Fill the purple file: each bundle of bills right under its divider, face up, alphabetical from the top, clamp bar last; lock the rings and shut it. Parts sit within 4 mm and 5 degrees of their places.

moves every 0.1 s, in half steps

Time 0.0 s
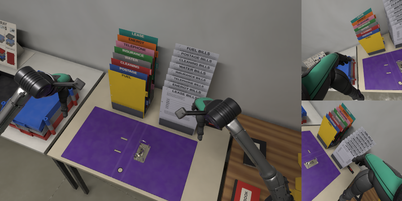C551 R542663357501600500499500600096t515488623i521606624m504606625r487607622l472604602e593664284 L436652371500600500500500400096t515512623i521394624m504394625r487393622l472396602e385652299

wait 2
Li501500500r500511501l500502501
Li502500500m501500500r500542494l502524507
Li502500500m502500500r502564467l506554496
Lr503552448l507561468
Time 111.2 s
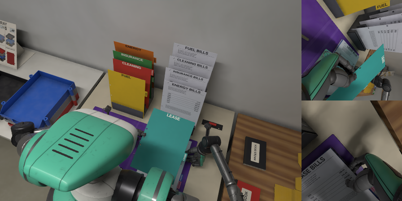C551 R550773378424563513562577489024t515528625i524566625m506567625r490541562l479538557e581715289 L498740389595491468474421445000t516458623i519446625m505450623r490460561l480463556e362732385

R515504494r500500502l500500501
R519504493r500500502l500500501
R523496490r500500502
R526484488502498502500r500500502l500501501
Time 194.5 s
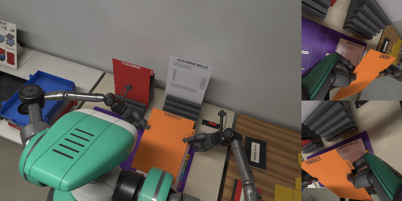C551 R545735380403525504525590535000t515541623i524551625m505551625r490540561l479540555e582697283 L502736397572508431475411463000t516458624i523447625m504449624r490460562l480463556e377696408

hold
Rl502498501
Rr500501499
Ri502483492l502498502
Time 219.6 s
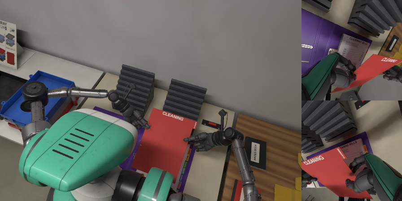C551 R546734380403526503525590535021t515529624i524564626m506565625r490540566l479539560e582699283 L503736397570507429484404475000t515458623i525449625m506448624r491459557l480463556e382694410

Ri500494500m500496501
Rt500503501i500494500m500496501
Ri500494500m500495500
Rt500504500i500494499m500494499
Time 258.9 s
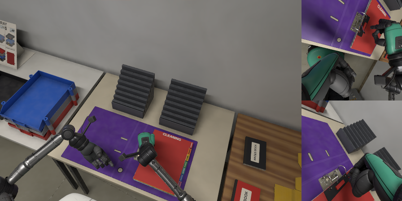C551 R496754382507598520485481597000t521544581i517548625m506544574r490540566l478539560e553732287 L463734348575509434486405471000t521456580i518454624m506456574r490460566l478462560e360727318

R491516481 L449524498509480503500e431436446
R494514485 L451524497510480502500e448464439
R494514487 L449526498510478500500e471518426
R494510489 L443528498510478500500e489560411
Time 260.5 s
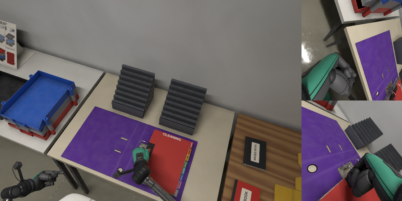C551 R490767370506598520485481597000t521544581i517549625m506544574r490540566l478539560e554740279 L399773355591525533540427445000t521456580i518454624m506456574r490460566l478462560e372743240

R494528489 L446588532519458503500e523508489
R495528491 L454578529514462502500e512506496
R495528493i500498499 L467558523510472500500e503506504
R497522494 L480538515508482501500e505508505
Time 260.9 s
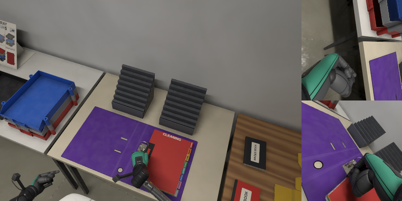C551 R489772368506598520485481597000t521544581i517547624m506544574r490540566l478539560e554741277 L389788362579522557555433449000t521456580i518454624m506456574r490460566l478462560e374744239

R498514498 L493520507504490501500e506506501
R500510498 Le506504499
hold
R500500500498502500500 L500500500
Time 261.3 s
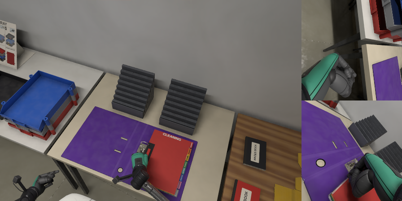C551 R489775368506598520485481597000t521544580i518545624m506544574r490540566l478539560e554742277 L388791363577521561557435450000t521456580i518454624m506456574r490460566l478462560e375745240

R497484505492506503500
R495466509487512508500i500502501
R496448513481518511500e480478539
R497442519477520511500e475470548
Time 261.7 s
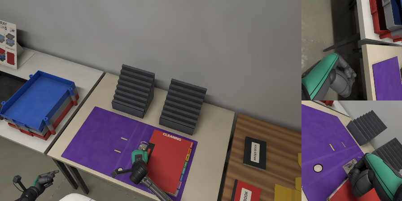C551 R488769369503599512493489599000t521544580i518547624m506544574r490540566l478539560e551740281 L388791363577521560557435450000t521456580i518454624m506456574r490460566l478462560e375745240

R502448530479518509500
R508464539485514506500
R515482548
R520498550
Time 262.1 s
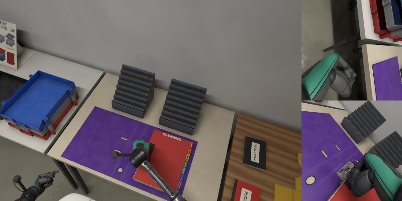C551 R489761376499600500503500600000t521544580i518547624m506544574r490540566l478539560e546735289 L388791363577521560557435450000t521456580i518454624m506456574r490460566l478462560e375745240

R518518542
R512534526
R504540514
R501532504
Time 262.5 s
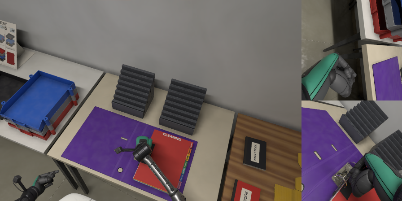C551 R492767382499600500503500600000t521544580i518548624m506544574r490540566l478539560e544735291 L388791363577521560557435450000t521456580i518454624m506456574r490460566l478462560e375745240

R500518500
hold
hold
R500498498
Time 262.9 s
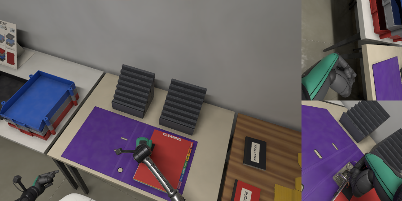C551 R492769382499600501503499600000t521544580i518548624m506544574r490540566l478539560e544736290 L388791363577521560557435450000t521456580i518454624m506456574r490460566l478462560e375745240

R497498490
R493498481
R492500475
R490500473
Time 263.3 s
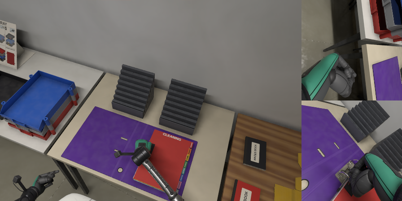C551 R491769379499600501503499600000t521544580i517551626m506544574r490540566l478539560e545737289 L388791363577521560557435450000t521456580i518454624m506456574r490460566l478462560e375745240

R490500473
R488500472
R490500471498500502500i500495498
R490500475i500494498
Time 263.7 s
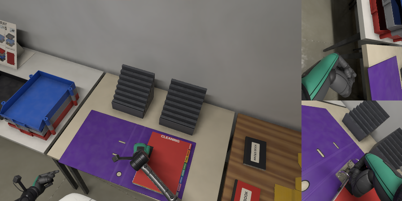C551 R489769374498600501503499600000t521544580i517550625m506544574r490540566l478539560e546739286 L388791363577521560557435450000t521456580i518454624m506456574r490460566l478462560e375745240

R494500485i501494498
R497500494500500500500
hold
hold
R502480502e505488507 L509494509
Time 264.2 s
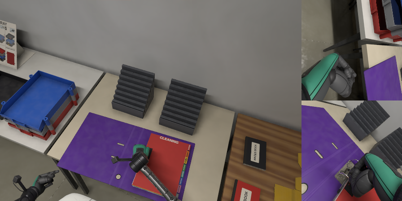C551 R489769373498600501503499600000t521544580i518547624m506544574r490540566l478539560e546739286 L388791363577521560557435450000t521456580i518454624m506456574r490460566l478462560e375745240

R505460503i500499500e506480513 L517490518500502500500
R505442507501502504500e506478515 L524486525
R505440507501504508500i499501500 L522484523500502498500
R501444506502508516500i499502501 L517474518499502496500
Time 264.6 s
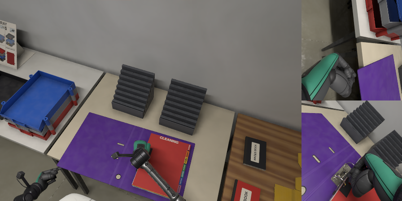C551 R489759374496600501504499600000t521544580i518546624m506544574r490540566l478539560e547735288 L392788367578521560556434450000t521456580i518454624m506456574r490460566l478462560e375748243

R496456501504512526500 L507466509501502494500
R491460495505516536500 L503460504500502490500
R489458496505520544500 L500458502501504482500
R487452494505524550500 L503446504502508473500
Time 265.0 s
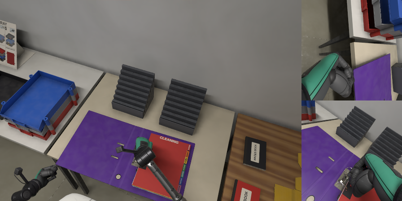C551 R487750374473596506515499599000t521544580i517548625m506544574r490540566l478539560e548738286 L393781369580515558550430449000t521456580i518454624m506456574r490460566l478462560e373747243

R485452494508524551500 L507434505501510467500
R483452494508524551500 L513418506499514464500i500497501
R483452494508524551500 L523408507498518462500
R483452494506524552500 L538400512499522464500i499497501
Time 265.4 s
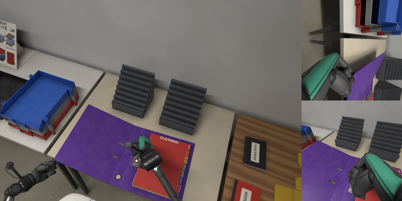C551 R483739373442580517532503595000t521544580i517548625m506544574r490540566l478539560e546745280 L396765370586495551527420446000t521456580i518453624m506456574r490460566l478462560e369746247

R483454492506524554500 L553402516499524470500i499496501
R483456492508526553500e484530472 L570408522499526478500
R481456495508526551500e494520475 L585416526498528486500
R481456495508524551500e495516479 L598424530499530494500
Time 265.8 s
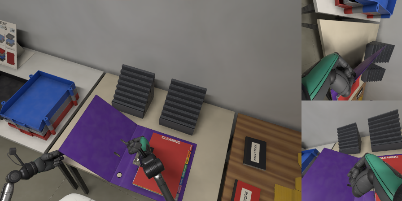C551 R478729372422553532545513588000t521544580i517548625m506544574r490540566l478539560e543751275 L409745373592480535503417444000t521456580i517453624m506456574r490460566l478462560e363746257

R479456495508524551500e491518479 L604434531502530502500i500498501
R479460493507522547500e487518484 L608444530505532509500
R481464495506518540500e494510489 L607452528508536513500
R487474496504512530500e499504494 L605460527510536515500
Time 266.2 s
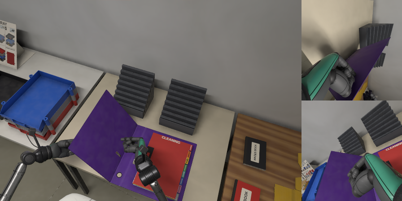C551 R474719372415524547552526582000t521544580i517548625m506544574r490540566l478539560e541754272 L431733378598484512494419442000t521456580i517451625m506456574r490460566l478462560e356742279

R493484497503508520500e501500496 L603466525513536516500i500501500
R498494498e500500498 L599476524515532518500
R500496500501502504500 L592482521517530518500
L584490520515524516500
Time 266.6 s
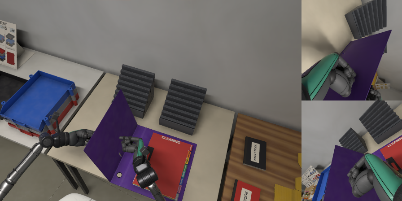C551 R473717371415516550552529580000t521544580i517548625m506544574r490540566l478539560e541754271 L451728382599495488488423437000t521456580i517453624m506456574r490460566l478462560e355733303

L578496519514520514500
R506500497498500500500 L571500518512516514500
R513502494496500501500 L567504514510514513500
R527502490494500503500 L565506515510510513500
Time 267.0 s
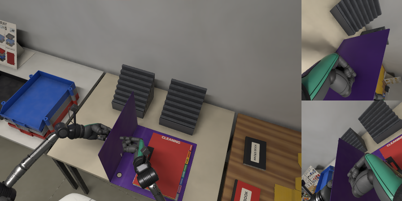C551 R474717371415516550552531579000t521544580i517548625m506544574r490540566l478539560e541754271 L466729385597506475487428432000t521456580i518453624m506456574r490460566l478462560e362731317

R538504486492500503500 L565508513510510513500
R548502483488502504500 L562504509510510513500
R556502479487502506500e535492480 L559502501510510515500
R563502478483502507500e541488476 L557500491513510516500
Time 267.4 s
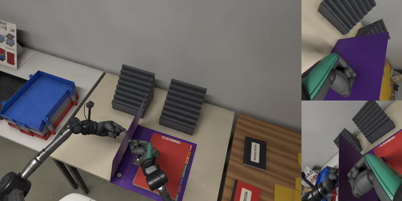C551 R484718368415517550552538576000t521544580i517548625m506544574r490540566l478539560e547754267 L478730387593517468488431428000t521456580i517453624m506456574r490460566l478462560e373733327

R571508477481502507500e542488471 L558498485513510516500
R575512473479502505500 L562496481513510518500
R581520472477502506500 L560500481513508520500
R585526471477502506500 L550502484513508516500
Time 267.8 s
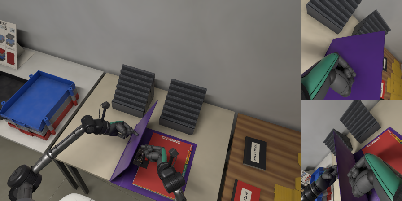C551 R499721363415520549551551569000t521544580i517548625m506544574r490540566l478539560e555751260 L490731383588531464491437423000t521456580i518453624m506456574r490460566l478462560e382732333

R587534471475504506500 L537502488510506513500
R587544471471506506500 L513496494505502505500
R587554471468506505500 L492486501500498498500
R585564471466506505500 L469478509492494489500
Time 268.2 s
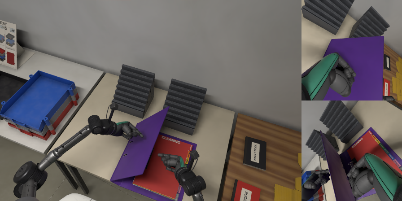C551 R517730357416526547551566556000t521544580i517548625m506544574r490540566l478539560e562749251 L494730382586537464492440421000t521456580i518453624m506456574r490460566l478462560e385731335

R579572472466506503500 L454472515487492484500
R571576475466508501500 L436476520485490480500
R561580479465508497500i500499500 L426480521485488478500
R552578482465510497500i500498500 L423484514485488478500
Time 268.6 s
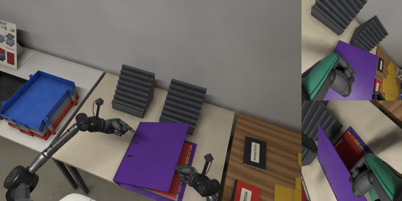C551 R532746352417536544552577536000t521544580i517549625m506544574r490540566l478539560e566747245 L483725386592522467490433426000t521456580i518453624m506456574r490460566l478462560e376731330

R544576485467510495500 L426486505487488480500
R537570488471510494500 L443488496490490485500
R529564492475508494500i500498499 L461492494493494491500
R521554493479508495500i500498500 L481508495494496503500
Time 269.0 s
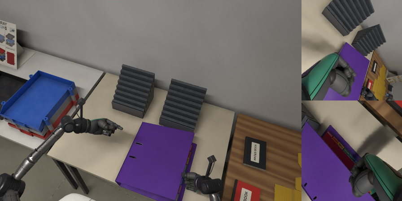C551 R540761349421547540557581515000t521544580i517547624m506544574r490540566l478539560e567746244 L471722386596510473488429431000t521456580i518453624m506456574r490460566l478462560e367730323

R516546496483506494500i500499500 L494530499494496513500
R512538498485506494500 L500554500491494524500
R508532497487506496500i500498499e503496508 L502574502489490532500
R508524497490504498500i500499500 L503592504488488540500
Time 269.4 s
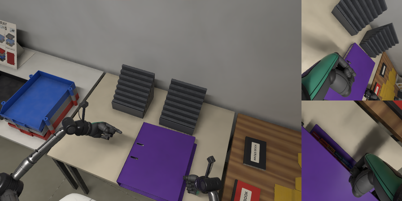C551 R542770349425554538559580504000t521544580i517547624m506544574r490540566l478539560e567746246 L470732386595522476501424435000t521456580i518453624m506456574r490460566l478462560e366729324

R510518497493504497500i500501500 L502604502484488545500
R516512496496502499500 L502608502485486547500
R519506493 L504602501484486545500
R521504493 L506590501488490538500
